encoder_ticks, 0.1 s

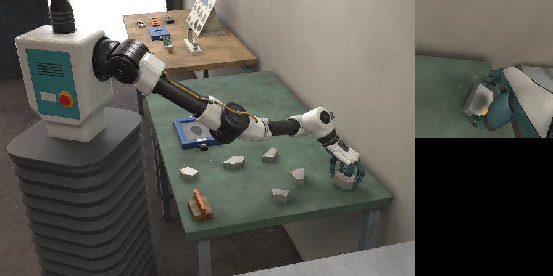R joints 13 52 46 16 -62 76, 291 -785 35, 0 0 -100, -12 -99 0, 59, tips 15 10 125, 24 84 125, 6 84 125, -10 40 62, -21 39 56. Torso joints 440. Base. Camera -1096 -820 918, 82 30 -48, 33 -94 -3
2196,2645,2572,2227,1345,2915,59,15,10,125,24,84,125,6,84,125,-10,40,62,-21,39,56,440,0,0,2048

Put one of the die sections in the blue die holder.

2160,2677,2635,2261,1307,2930,44,17,38,119,23,68,124,6,69,122,-10,40,60,-21,39,54,440,0,0,2048
